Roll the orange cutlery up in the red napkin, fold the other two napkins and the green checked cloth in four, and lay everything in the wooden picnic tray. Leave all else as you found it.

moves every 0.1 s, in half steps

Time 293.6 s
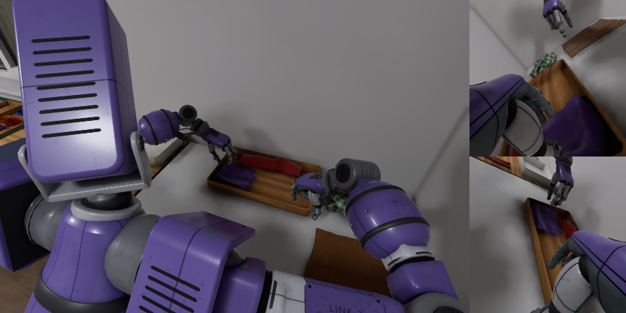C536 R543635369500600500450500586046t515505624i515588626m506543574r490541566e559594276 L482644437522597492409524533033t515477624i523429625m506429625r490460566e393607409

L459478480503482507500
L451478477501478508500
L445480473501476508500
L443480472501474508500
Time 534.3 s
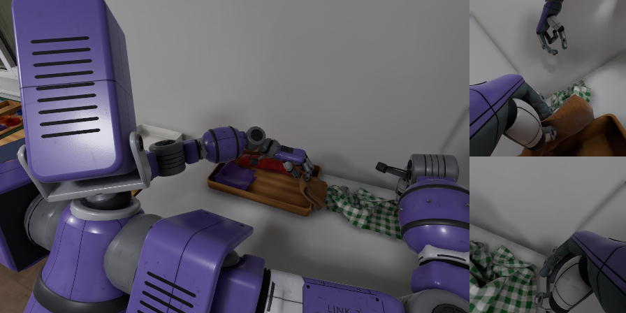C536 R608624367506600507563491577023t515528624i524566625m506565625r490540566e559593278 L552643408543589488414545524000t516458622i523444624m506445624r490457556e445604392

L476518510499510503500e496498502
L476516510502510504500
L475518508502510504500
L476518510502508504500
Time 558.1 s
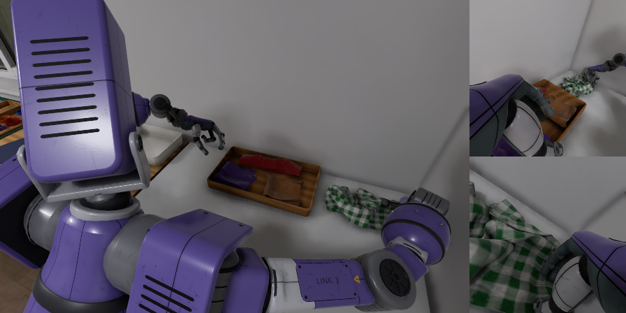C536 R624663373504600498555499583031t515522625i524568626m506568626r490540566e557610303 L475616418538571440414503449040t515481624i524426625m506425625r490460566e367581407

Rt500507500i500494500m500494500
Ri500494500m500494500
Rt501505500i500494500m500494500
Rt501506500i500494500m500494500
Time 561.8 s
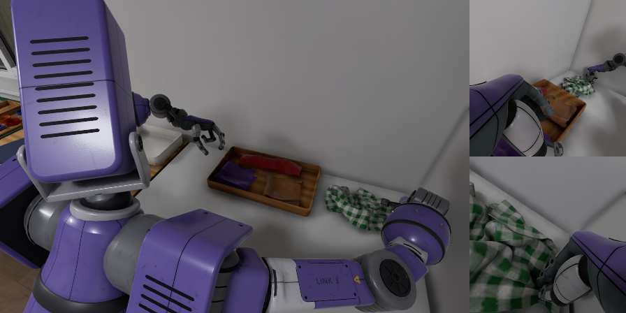C536 R624663373505600498555499583000t514536625i524548625m506549625r490543556e557610303 L475616418538571440414503449040t515481624i524426625m506425625r490460566e367581407

R498500501
R500496500m499491495
R500490500t503521492
R498484501503500501500
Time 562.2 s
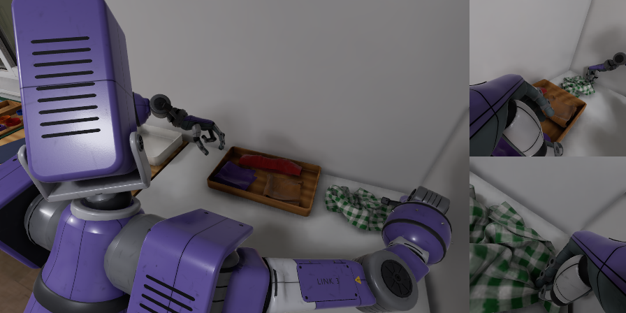C536 R624662373504600498555499583000t514536625i524548625m506549625r490543556e557609302 L475616418538571440414503449040t515481624i524426625m506425625r490460566e367581407

R496480500
R496480500
R494476500504498500500e506486482
R492472501
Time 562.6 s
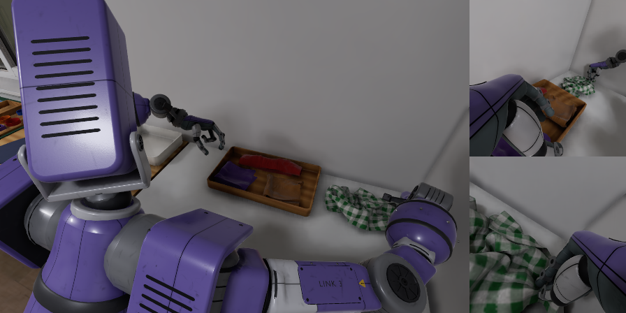C536 R623658374504600500555498584000t514537625i524548625m506549625r490543556e558608300 L475616418538571440414503449040t515481624i524426625m506425625r490460566e367581407

R491470499504498498500
R489470500504498498500
R487468499504498500500
R487470499504498500500
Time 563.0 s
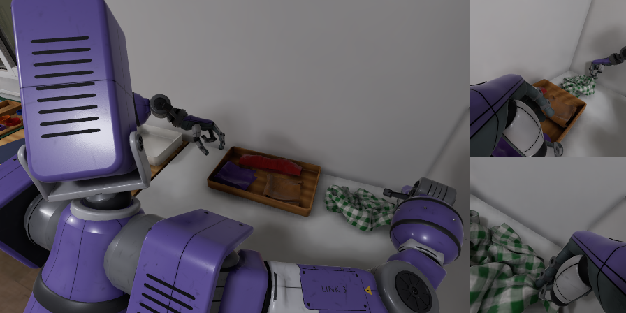C536 R620650374505600504553494584000t513537625i524548625m506549625r490543556e558605295 L475616418538571440414503449040t515481624i524426625m506425625r490460566e367581407

R488470498504496500500
R488468498504496500500
R489468500504498500500
R489472500504498500500
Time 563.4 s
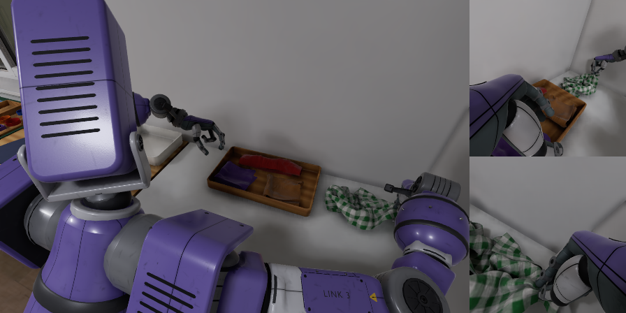C536 R618643374505600507552491585000t513537625i524548625m506549625r490543556e559603291 L475616418538571440414503449040t515481624i524426625m506425625r490460566e367581407

R489476500
R492480501502498499500
R496484500502498499500
R497492499
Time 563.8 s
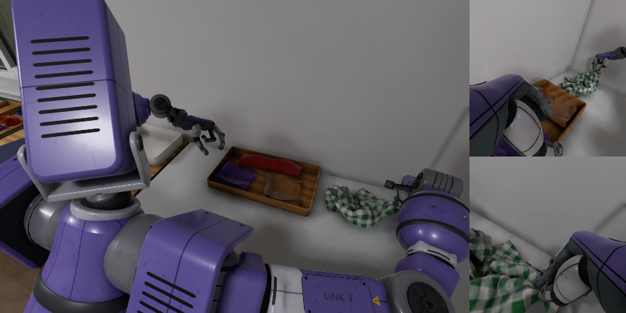C536 R616639374505599509551490586000t513537625i524548625m506549625r490543556e559602289 L475616418538571440414503449040t515481624i524426625m506425625r490460566e367581407

hold
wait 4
R498494501
R496488502502498499500
R492478501504498498500
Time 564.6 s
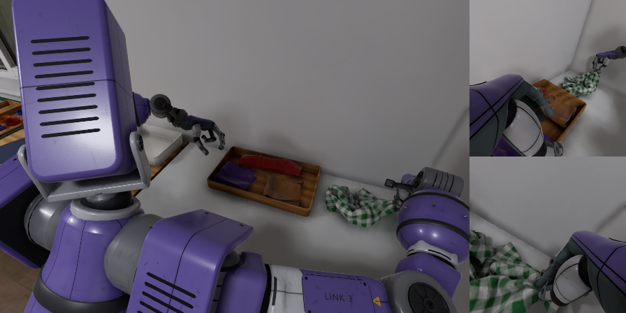C536 R616638374505599509550489586000t513537625i524548625m506549625r490543556e559601289 L475616418538571440414503449040t515481624i524426625m506425625r490460566e367581407

R488468503504496498500
R482456503504496498500
R480450504506494498500
R478444505506494498500
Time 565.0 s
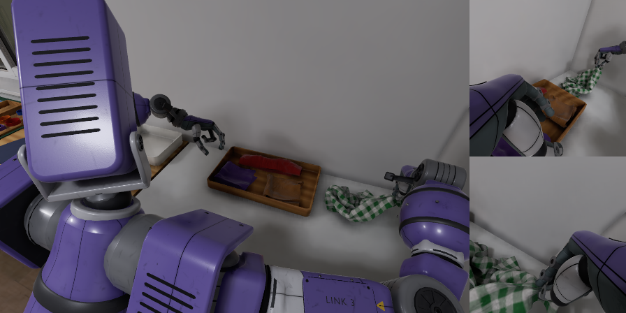C536 R613631375506599512548486587000t513537625i524548625m506549625r490543556e559599286 L475616418538571440414503449040t515481624i524426625m506425625r490460566e367581407

R478444505506494498500
R477442503506492498500
R477442503506492498500
R478440505507494497500
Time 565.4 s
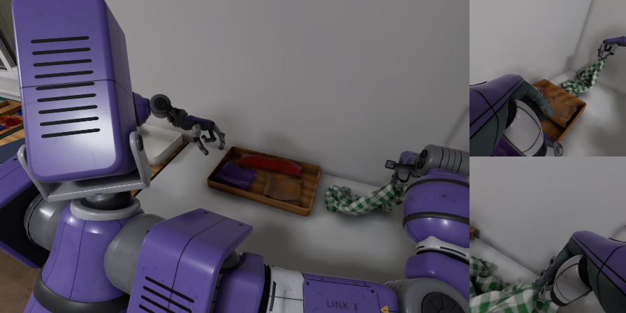C536 R608617376508598517542481589000t513537625i524548625m506549625r490543556e560596284 L475616418538571440414503449040t515481624i524426625m506425625r490460566e367581407

R476442506507494497500
R476442506506492498500
R476444504506490500500
R474444505507490501500e502488504
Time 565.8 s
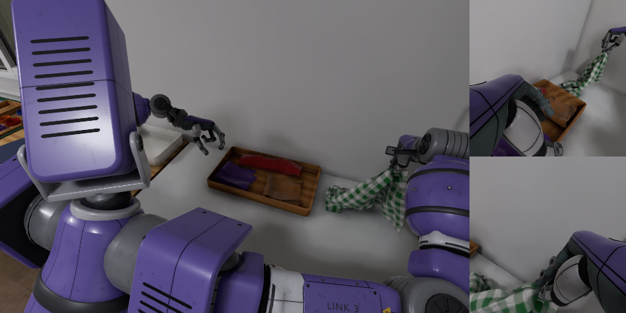C536 R603604377509597522537476590000t513537625i524548625m506549625r490543556e560594284 L475616418538571440414503449040t515481624i524426625m506425625r490460566e367581407

R474442505507490501500e502486504
R474446505507490501500
R474446505507488501500
R474444506507488501500
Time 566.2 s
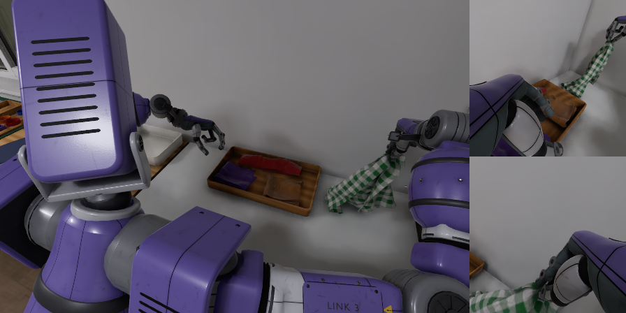C536 R597592378506596528530471591000t514537625i524548625m506549625r490543556e560591286 L475616418538571440414503449040t515481624i524426625m506425625r490460566e367581407

R474444505507488501500
R474446505508488503500
R474444505508488503500
R472444505507488501500
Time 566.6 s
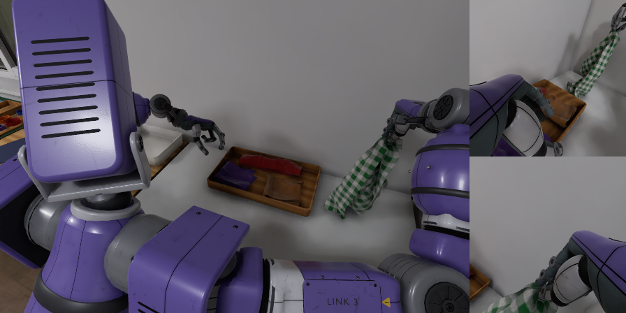C536 R592582379502594533523467592000t514537625i524548625m506549625r490543556e561589290 L475616418538571440414503449040t515481624i524426625m506425625r490460566e367581407

R474446505507490501500
R476448504506490504500
R477448503506488504500
R477448503508488503500
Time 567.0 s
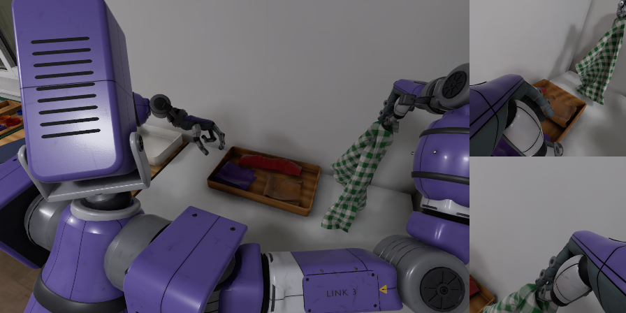C536 R585568381497592538515462591000t514537625i524548625m506549625r490543556e561587296 L475616418538571440414503449040t515481624i524426625m506425625r490460566e367581407

R480450500506488504500
R480450498506488504500
R480450498505490502500
R482452499505490502500
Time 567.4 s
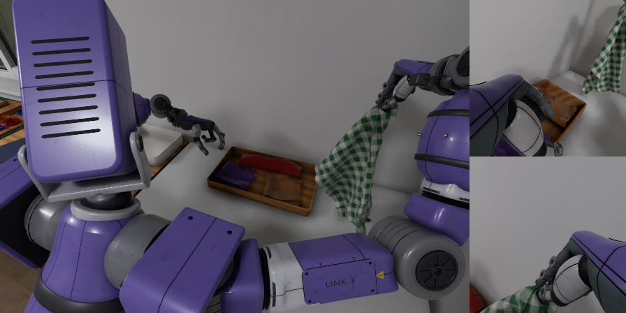C536 R581559381492591542509459591000t514537625i524548625m506549625r490543556e560583301 L475616418538571440414503449040t515481624i524426625m506425625r490460566e367581407

R482450499506488504500
R482452499506490504500
R482454499506490504500
R485462500503492503500
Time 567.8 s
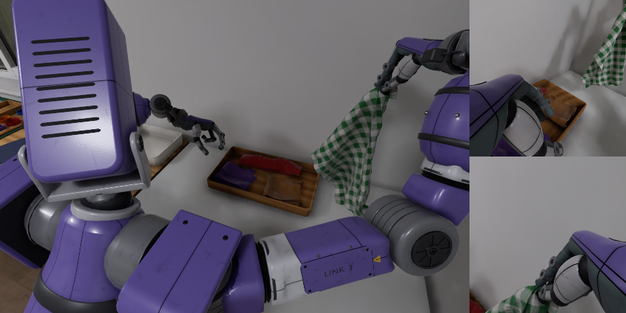C536 R576547380485588545502455589000t514537625i524548625m506549625r490543556e559577307 L475616418538571440414503449040t515481624i524426625m506425625r490460566e367581407

R489470500503494503500
R491478499503496501500
R496486500503496501500
hold
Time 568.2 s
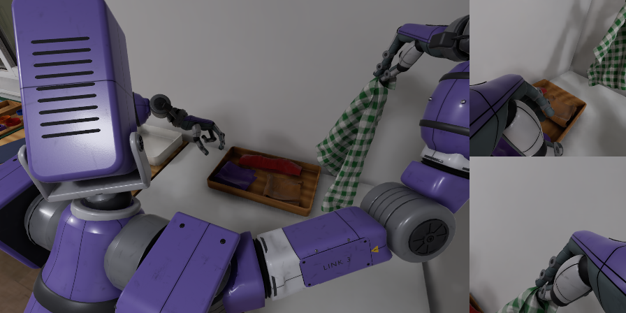C536 R575542380482587546499453588000t514537625i524548625m506549625r490543556e558573309 L475616418538571440414503449040t515481624i524426625m506425625r490460566e367581407

hold
R500500500
hold
hold
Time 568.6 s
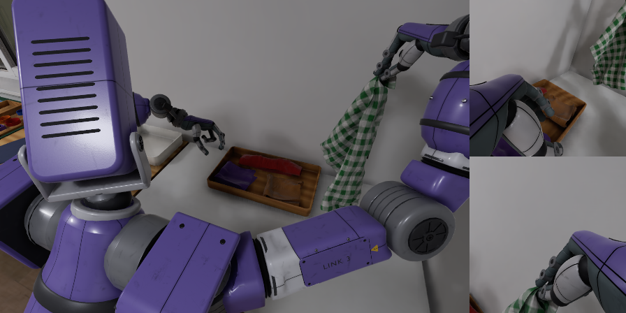C536 R574542380482587546499453588000t514537625i524548625m506549625r490543556e558573309 L475616418538571440414503449040t515481624i524426625m506425625r490460566e367581407

hold
hold
hold
hold
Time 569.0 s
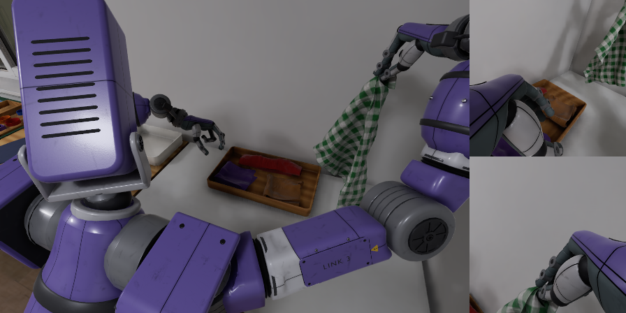C536 R574542380482587546499453588000t514537625i524548625m506549625r490543556e558573309 L475616418538571440414503449040t515481624i524426625m506425625r490460566e367581407

hold
hold
hold
hold
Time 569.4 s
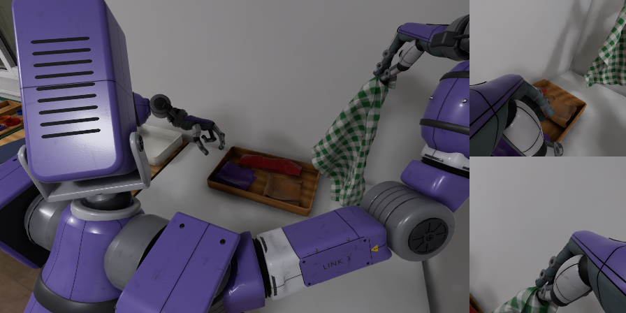C536 R574542380482587546499453588000t514537625i524548625m506549625r490543556e558573309 L475616418538571440414503449040t515481624i524426625m506425625r490460566e367581407

hold
hold
hold
hold
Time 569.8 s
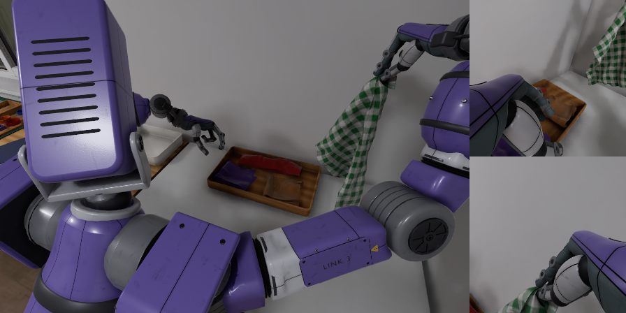C536 R574542380482587546499453588000t514537625i524548625m506549625r490543556e558573309 L475616418538571440414503449040t515481624i524426625m506425625r490460566e367581407

hold
hold
hold
hold
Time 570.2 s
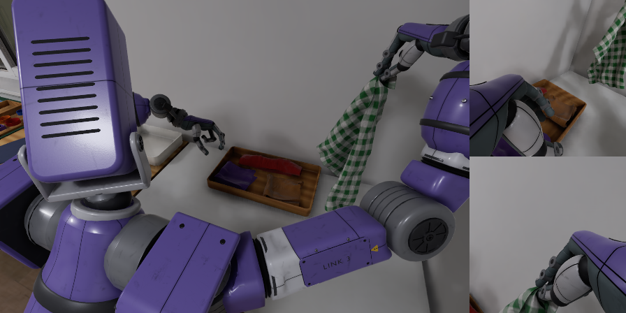C536 R574542380482587546499453588000t514537625i524548625m506549625r490543556e558573309 L475616418538571440414503449040t515481624i524426625m506425625r490460566e367581407

hold
hold
hold
hold
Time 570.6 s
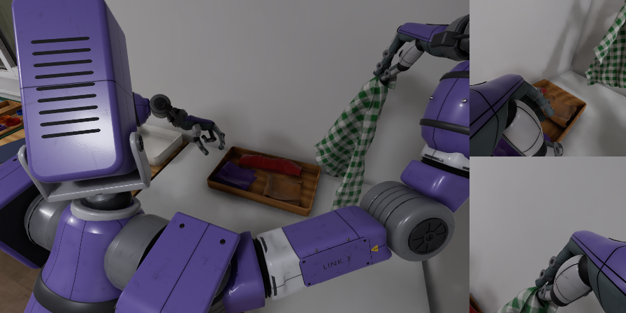C536 R574542380482587546499453588000t514537625i524548625m506549625r490543556e558573309 L475616418538571440414503449040t515481624i524426625m506425625r490460566e367581407

hold
hold
hold
hold
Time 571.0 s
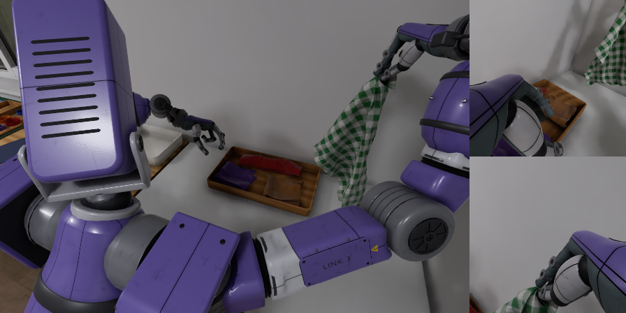C536 R574542380482587546499453588000t514537625i524548625m506549625r490543556e558573309 L475616418538571440414503449040t515481624i524426625m506425625r490460566e367581407

hold
hold
hold
hold
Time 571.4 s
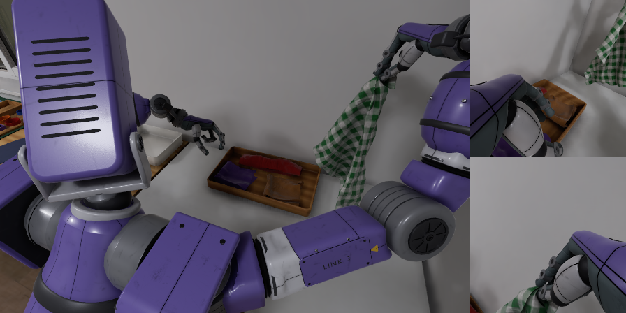C536 R574542380482587546499453588000t514537625i524548625m506549625r490543556e558573309 L475616418538571440414503449040t515481624i524426625m506425625r490460566e367581407

hold
hold
hold
hold
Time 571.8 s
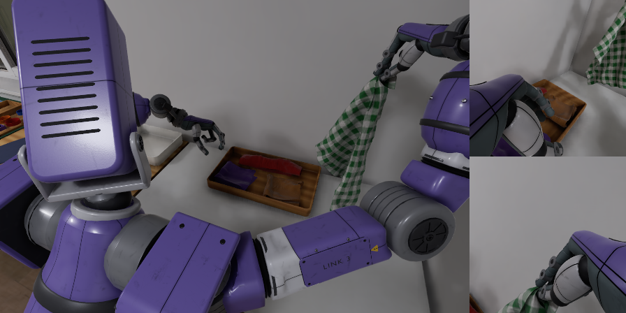C536 R574542380482587546499453588000t514537625i524548625m506549625r490543556e558573309 L475616418538571440414503449040t515481624i524426625m506425625r490460566e367581407

hold
hold
hold
hold
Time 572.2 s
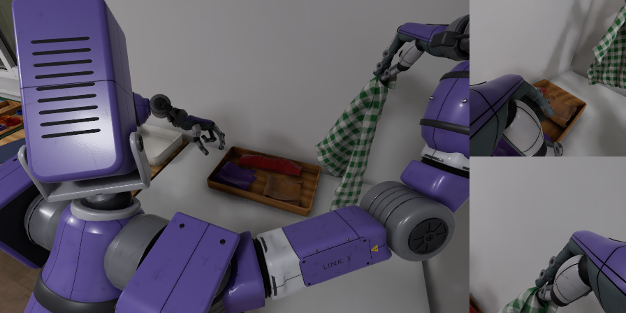C536 R574542380482587546499453588000t514537625i524548625m506549625r490543556e558573309 L475616418538571440414503449040t515481624i524426625m506425625r490460566e367581407

hold
hold
hold
hold
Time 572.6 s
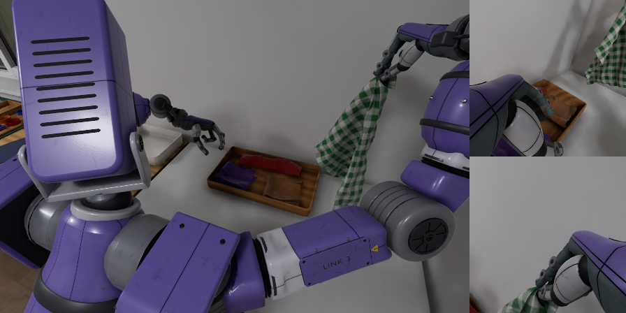C536 R574542380482587546499453588000t514537625i524548625m506549625r490543556e558573309 L475616418538571440414503449040t515481624i524426625m506425625r490460566e367581407

hold
hold
hold
hold
